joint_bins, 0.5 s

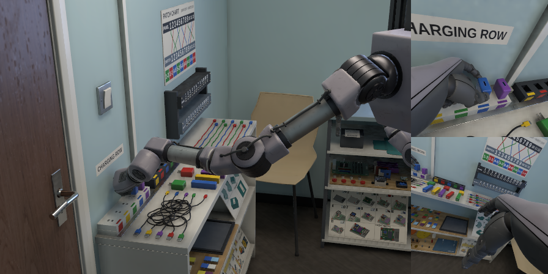R joints 10 -3 122 33 -88 -11, 498 -128 153, 8 40 -91, 86 44 26, 96, tips 15 -12 123, 26 105 124, 5 106 125, -16 106 122, -40 102 103. L joints 27 47 53 70 -43 21, 587 641 85, 45 -51 -73, -72 -70 5, 9, tips 22 -38 125, 24 -89 125, 5 -34 76, -11 -33 67, -26 -32 61. Torso joints 457. Base. Camera -811 1231 785, 80 -50 -34, -54 -84 -3

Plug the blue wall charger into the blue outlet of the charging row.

128 128 128 128 128 128 255 128 128 128 128 128 128 128 128 128 128 128 128 128 128 128 130 126 121 130 130 121 0 127 128 128 128 128 128 128 128 128 128 128 128 128 128 128 128 128 128 128
